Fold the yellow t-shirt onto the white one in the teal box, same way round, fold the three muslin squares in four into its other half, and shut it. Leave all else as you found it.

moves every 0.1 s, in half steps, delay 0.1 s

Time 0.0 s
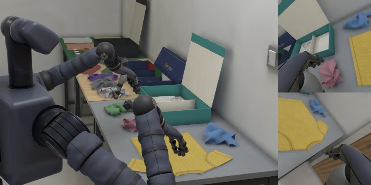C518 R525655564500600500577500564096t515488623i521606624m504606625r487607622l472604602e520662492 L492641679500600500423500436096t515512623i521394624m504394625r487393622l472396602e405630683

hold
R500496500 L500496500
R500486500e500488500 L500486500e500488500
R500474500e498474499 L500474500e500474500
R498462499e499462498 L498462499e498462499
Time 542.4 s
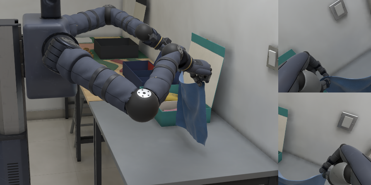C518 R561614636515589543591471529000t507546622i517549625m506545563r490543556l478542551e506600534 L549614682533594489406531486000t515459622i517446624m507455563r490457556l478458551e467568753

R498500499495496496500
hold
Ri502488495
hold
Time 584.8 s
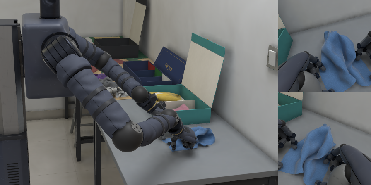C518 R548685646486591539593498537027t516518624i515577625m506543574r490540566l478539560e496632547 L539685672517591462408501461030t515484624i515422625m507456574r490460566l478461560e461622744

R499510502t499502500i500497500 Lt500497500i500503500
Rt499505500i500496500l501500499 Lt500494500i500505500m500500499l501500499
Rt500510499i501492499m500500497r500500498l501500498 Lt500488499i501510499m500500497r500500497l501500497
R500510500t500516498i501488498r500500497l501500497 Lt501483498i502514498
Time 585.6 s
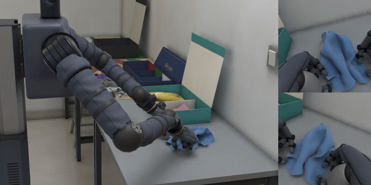C518 R548686647486591538593498537007t518531623i516563624m506543570r490540562l479539556e496632547 L539686672517591462408501461004t518467622i516439623m507456569r490460561l479460555e461622743

R500508500t496487502i499508501 Li500497501m500500497l500500498
Rt496488501i499505500m500500502r500500502l500500501 L501510502i500498501r500499499l500499499
R498512499t496489501i499502500l500500501 Lt498503501i500498501m499500500l500499500
Rt496489501m500500502 Li499498501m500500502r500499501l500500502
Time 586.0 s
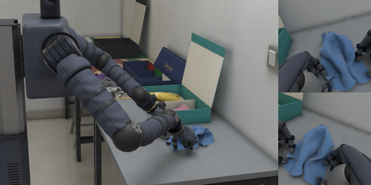C518 R548685647487591538593498537018t517525624i515573625m506543573r490540566l479539559e496632548 L539686672518591462408502461006t518467623i516437624m507456566r490459559l479460553e461622743

Rt497495501i500497500 Lt497503501i499497501m500500502r500500502
Rt499503500i501495499r500500499 Lt497505501i499496501m500500502
Rt499509499i501490498m500500497r500500497l500501498 L499512502t497508501i499494501m500500502r500500502l500500502
Rt500513497i502487497l501500497 Lt497509501i499493501m500500502r500500502
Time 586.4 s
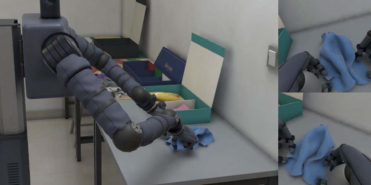C518 R548686647487591538593498537014t517526624i516567624m506543573r490540565l479539559e496632548 L539686672518591462408502461006t517468623i516436624m506457569r490459561l478460556e461622743

Rt499513497m500500497r500500497l501500497 Lt497510502i499493501m500500502r500500502l500500502
Rt497494501i499507502m500500502r500500502l500500502 Lt497510502i499493501m500500502r500500502l500500502
R502502501t496486503r500500502l500500502 L502502501500500500500t497511502i499493501m500500502r500500502
Rt496484503 Lt496511502i499494501m500500502r500500502
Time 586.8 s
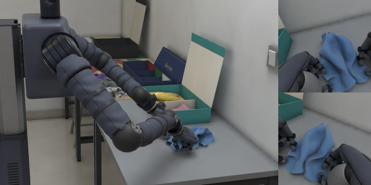C518 R548686647487591538593498537008t517531623i516565625m507543573r491540565l479539558e496632548 L540685672518591462408502461015t517473624i515429625m507457571r490459564l478460558e461622743

R501504498t497486502i499506501m500501501r499500501l500500501 Lt497510502i500498501m500500502l500501501
Rt497488502i500502500 Lt497508501i500502500m500500502r500501501
Rr500500501 Ll501501501
Rt497492501i500499500 Lt497506500
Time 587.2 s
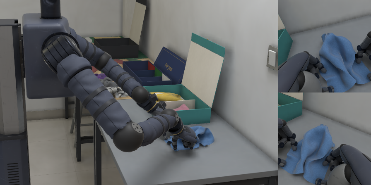C518 R548685647487591538593498537021t516521625i515570626m507544574r490540566l479539559e496632548 L540685672518591462408502461021t516479625i515429626m507457574r490460566l479461560e461622743

Rt497494500 Lt497505500
hold
R496510499499500504500t496496500 L498508499t496504500
R498510499498500506500 L498510499499500502500t496503500
R499512498496500507500 L498512499499500504500
R499512498495500509500t497497501 Lt497503500
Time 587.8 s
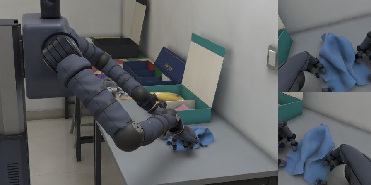C518 R548685647484591538593501537020t515522624i515570626m507544574r490540566l479539559e497631548 L540685672518591461408501461021t515478624i515429626m507457574r490460566l479461560e461622743

R499514498 L499512502501500502500t497503500
Rt499501500i499498500 Lt497502500i500502500
Rt502507499i500496499 Lt499498500i500504500
Rt502513497i500491498m500500498r500501498l500500499 Lt500492499i501509498m500500499r500499498l500499498
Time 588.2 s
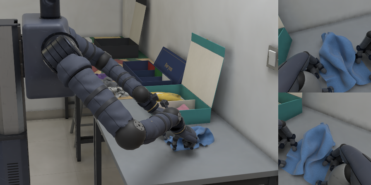C518 R548685647482591537593503537022t513520625i515570626m507544574r490540566l479539559e498631549 L540685672517591461408500461021t515479624i515429626m507457574r490460566l479461560e461622743

Rt502518496i501486496m500500497r500500497l501500497 Lt501485497i502515496m500500497r500500497l500500497
Ri501487497m500500497r500500497 Lt501484497i502513497r500500497l501500497
R499512498t501508498m500500497r500500497l501501497 L502510501m500500497r500500497l501500497
Rt500505499i501496499m500500497r500500497 Lt499493498i501505499m500500497r500500497
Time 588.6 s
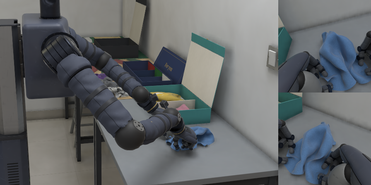C518 R548686647482591537593504537000t516536622i517556622m507544571r490540563l479539557e497631549 L539686672516591462408500461000t518466622i517444622m507457571r491460563l479461557e461622743

R502510501t499505499i500497500m500500497r500500497l500500498 L502508501t498496500i500503500m500500497r500500497l500500498
R502510501t499503500i500499500m500500497r500500497l500500498 L501508502t498500501i499499501m500500497r500500497l500500498
Rt499501500i500501501m500500497l500500498 L501510502t498502502i499497502m500500497l500500498
R502512499t498499501i499503502m500500497r500501497l500501498 Lt498503502r499499498l500499499
